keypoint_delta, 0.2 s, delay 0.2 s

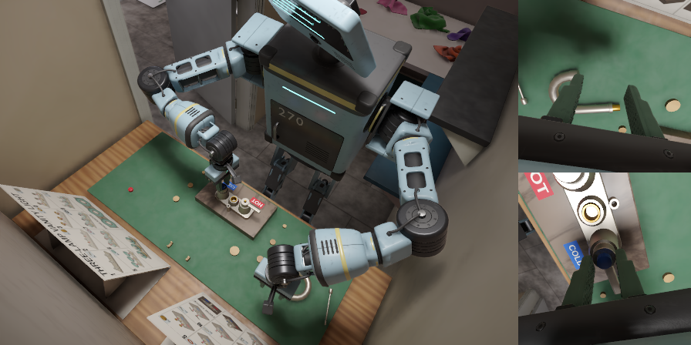R -60 927 604, 0 100 0, -66 -1 -75, 26. L 103 915 249, -1 100 0, -84 0 54, 50. Base. Camera 1058, 6 81 58, 100 -7 0

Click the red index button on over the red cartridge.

R487482502504500503498500497 L500501500 B500500500
